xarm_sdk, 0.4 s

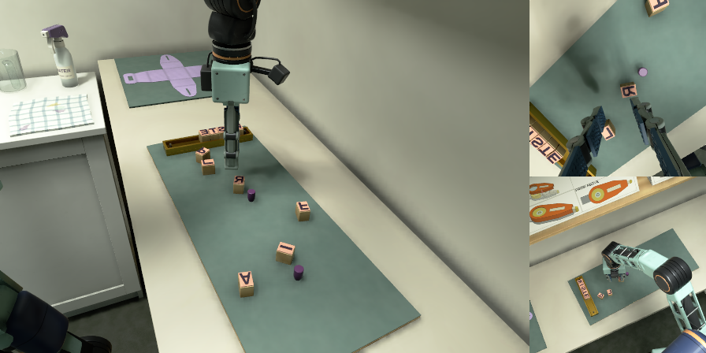R 458 269 84, 0 0 -100, -9 -100 0, 42. Base. Camera 432 -331 476, 12 79 -60, 99 -12 5
arm.set_servo_cartesian([458.2, 269.2, 84.3, -179.9, 0.3, -5.4])
arm.set_gripper_position(258)
base.move(0.0, 0.0, 0.0)

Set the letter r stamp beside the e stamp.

arm.set_servo_cartesian([467.6, 246.3, 76.7, -180.0, 0.2, -8.7])
base.move(-0.1, -0.2, 0.0)
